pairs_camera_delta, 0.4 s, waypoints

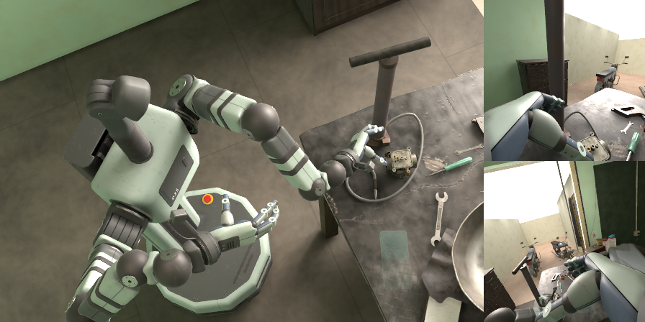R 15 81 1151, 27 -66 70, 96 14 -24, 81, tips 13 -10 103, 18 89 104, 3 90 105, -11 90 102. L 384 -42 1620, 86 12 50, 5 95 -30, 81, tips 13 10 103, 18 -89 104, 3 -89 105, -11 -90 102. Camera 2584, -15 -38 -91

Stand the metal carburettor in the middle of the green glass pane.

R: position x=+9 y=+23 z=+56 rotation rx=-0.1 ry=+0.0 rz=+0.0 | L: position x=+19 y=+27 z=+63
